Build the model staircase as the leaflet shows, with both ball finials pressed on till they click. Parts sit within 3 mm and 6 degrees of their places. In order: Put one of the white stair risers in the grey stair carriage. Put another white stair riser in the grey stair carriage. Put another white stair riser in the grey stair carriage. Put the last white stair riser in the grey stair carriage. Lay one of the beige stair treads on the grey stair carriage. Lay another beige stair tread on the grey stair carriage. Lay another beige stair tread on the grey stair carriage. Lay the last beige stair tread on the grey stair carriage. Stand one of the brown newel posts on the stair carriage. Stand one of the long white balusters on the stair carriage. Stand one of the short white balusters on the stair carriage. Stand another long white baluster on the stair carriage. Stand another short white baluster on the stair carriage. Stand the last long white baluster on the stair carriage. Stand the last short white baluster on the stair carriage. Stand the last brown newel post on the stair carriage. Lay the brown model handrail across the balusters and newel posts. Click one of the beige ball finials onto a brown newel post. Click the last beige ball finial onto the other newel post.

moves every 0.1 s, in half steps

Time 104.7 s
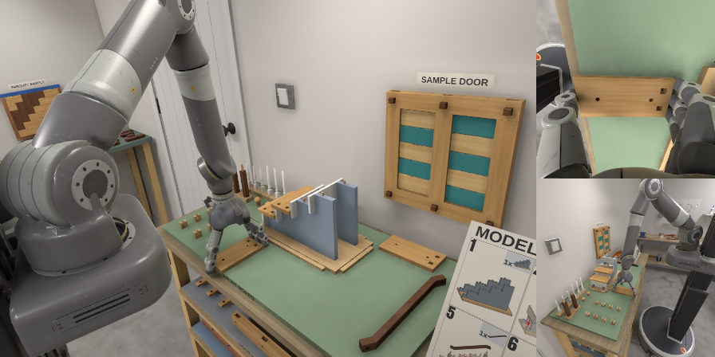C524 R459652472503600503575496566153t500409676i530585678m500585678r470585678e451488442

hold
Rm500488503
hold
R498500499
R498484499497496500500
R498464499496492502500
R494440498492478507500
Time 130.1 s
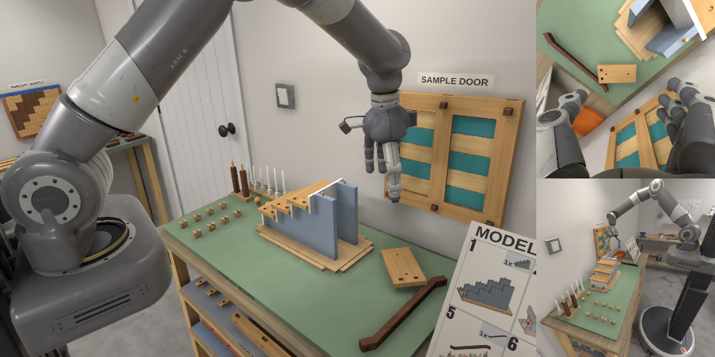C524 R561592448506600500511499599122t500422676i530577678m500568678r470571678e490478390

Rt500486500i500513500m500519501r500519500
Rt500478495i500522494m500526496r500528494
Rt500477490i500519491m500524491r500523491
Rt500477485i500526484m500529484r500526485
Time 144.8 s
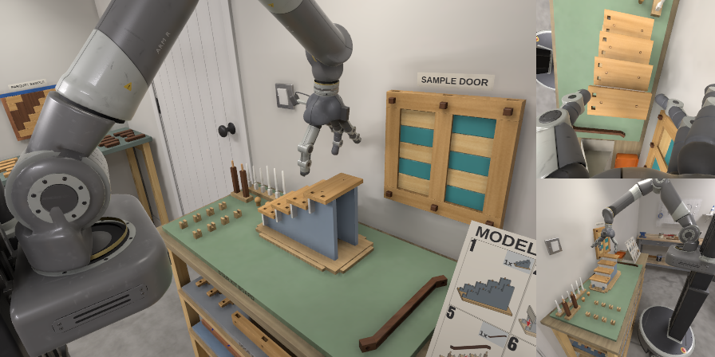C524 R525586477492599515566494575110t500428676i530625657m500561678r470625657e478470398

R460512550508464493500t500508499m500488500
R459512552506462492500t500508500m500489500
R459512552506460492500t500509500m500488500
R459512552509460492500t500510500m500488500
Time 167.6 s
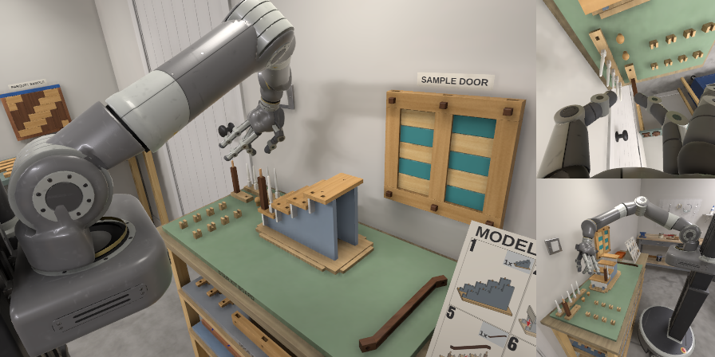C524 R482600541474589537409490461029t500473675i530624657m500525678r470624657e494507422

R485548608508498499500
R485550601509500502500
R492558576507500500500
R497562545506500499500
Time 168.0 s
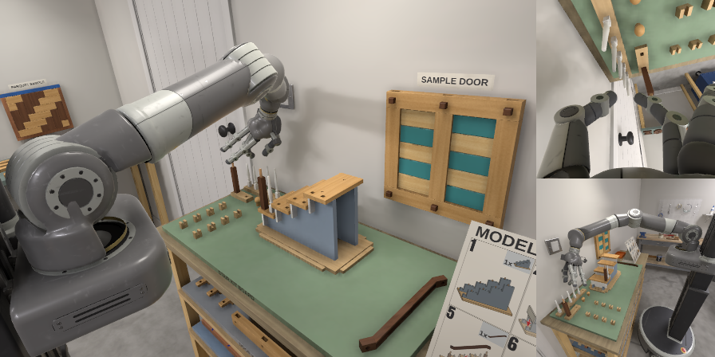C524 R479611562473587540409491459029t500473675i530624657m500525678r470624657e485526439

R500550520
R501536506
R502522501
R500512500
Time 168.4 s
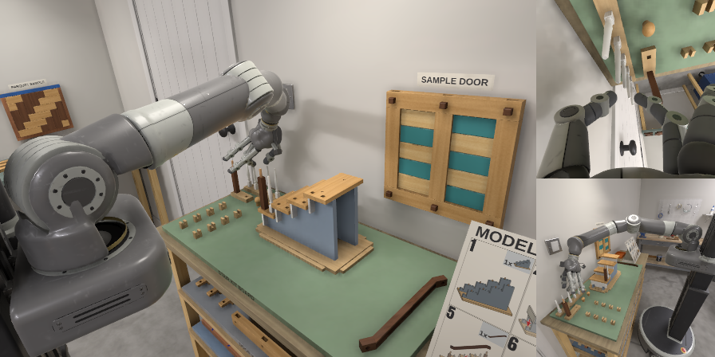C524 R479620565473587542409491459029t500473675i530624657m500525678r470624657e483533442

R501506498
R501504498
hold
hold
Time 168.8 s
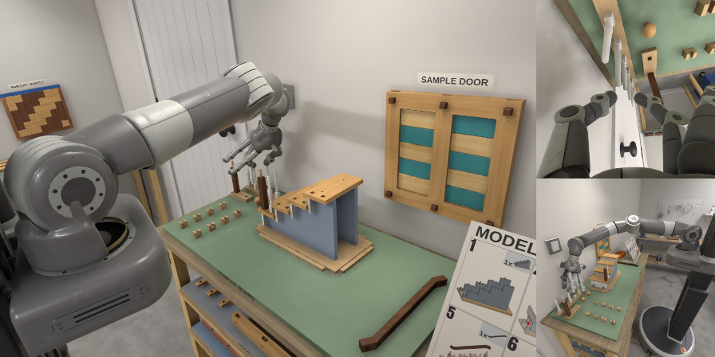C524 R479621565473587542409492459029t500473675i530624657m500525678r470624657e483533442

hold
R498510499503500500500t500504500m500495500
R498520499
R500526500
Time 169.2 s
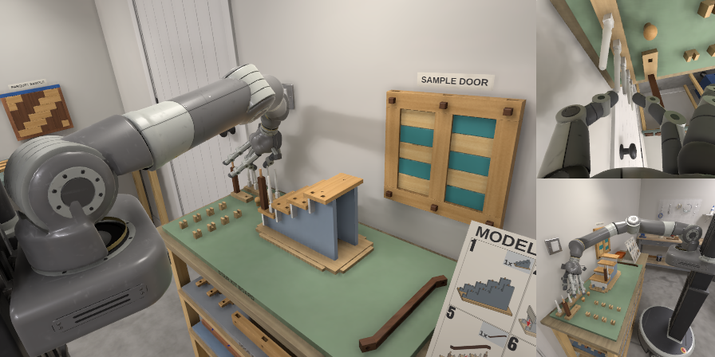C524 R479624565473586543409492459022t500476675i530624657m500521678r470624657e484534442

R502524501t500504500m500495500
R500518500m500495500
R498512499t500504500m500495500
R498506499t500504501m500495500
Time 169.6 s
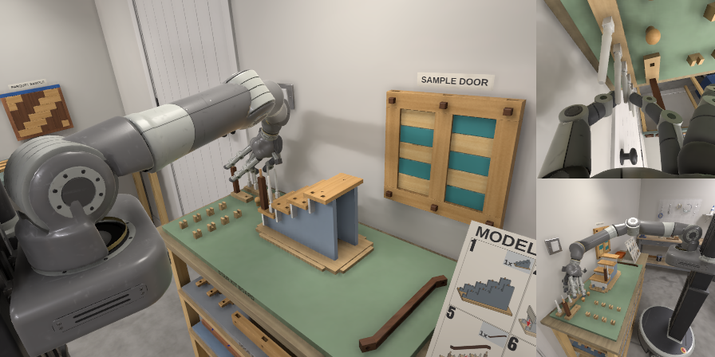C524 R479627565473586543409492459013t500480675i530624657m500516678r470624657e484537442

Rm500495500
Rt500504500m500495500
Rt500505500m500495500
Rt500505500m500495500
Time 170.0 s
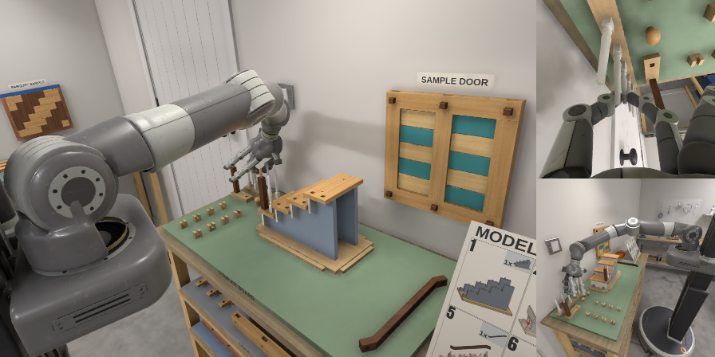C524 R479628565473586543409492459005t500483676i530624657m500511679r470624657e484537442

Rt500502499m500497498
Rt500505497i500498502m500490495r500496504
Rt500509495i500494505m500484492r500493506
Rt500511495i500491508m500483492r500493506
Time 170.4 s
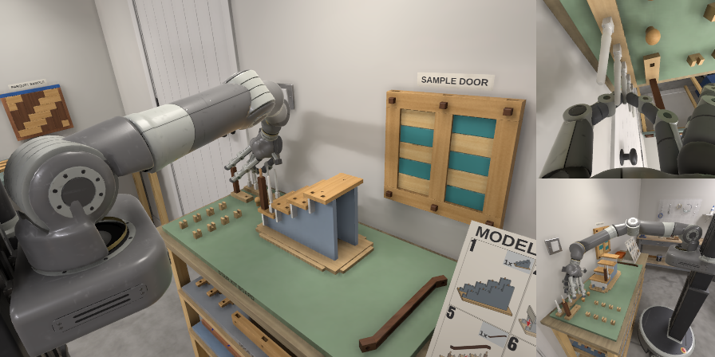C524 R479627565473586543409492459002t500484675i530621661m500510677r470620661e484537442

Ri500492507r500492506
R500498500i500492506r500492506
R501488498i500492506r500492506
R500474497r500492505
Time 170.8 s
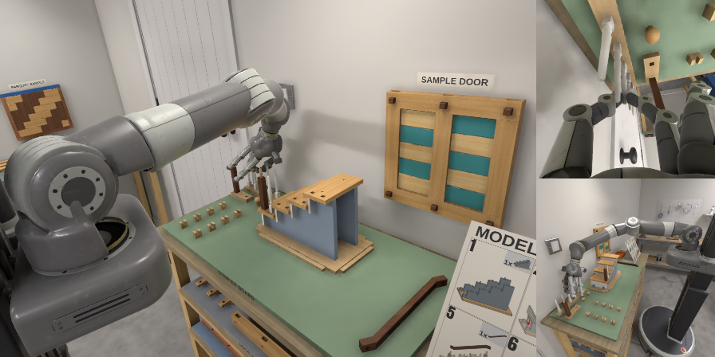C524 R479626565473586543409492459002t500485675i530609670m500510677r470611668e484536442

R495458494i500498501r500492505
R487446488r500492505
R475428474r500492504e521436468
R466416458i500497502
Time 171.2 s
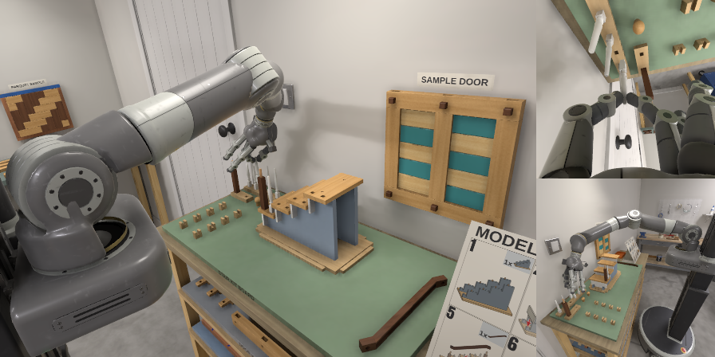C524 R475612561473586543409493459002t500485675i530608670m500510677r470601674e487525438

R478410439499502502500i500495503r500496502
R494412426499502502500i500496502r500496502
R512418417
R521424411499500502500i500498501
